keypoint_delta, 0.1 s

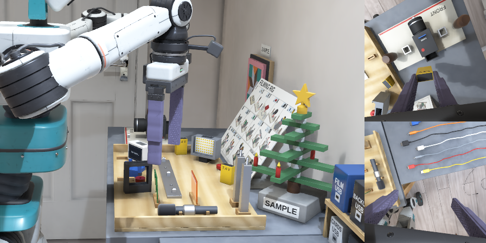R -19 283 947, 0 100 0, -24 0 -97, 128. L -1 354 1852, 1 100 0, 18 0 98, 37. Base. Camera 535, 1 24 97, 100 -5 0

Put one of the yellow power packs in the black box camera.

R500500500 L486497520487500489509500515 B500500500
